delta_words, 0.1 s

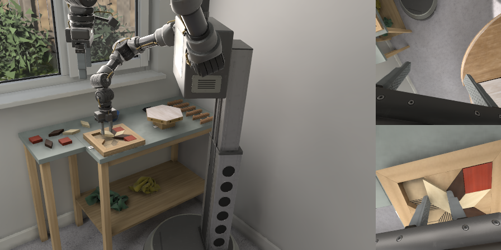R -393 844 1624, 0 100 0, 77 0 64, 36. L -282 289 947, 0 100 0, 16 0 -99, 110. Base. Camera 892, 3 43 90, 100 -6 0

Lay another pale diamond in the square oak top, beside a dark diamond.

R down 4 close 35 L right 0 B500500500
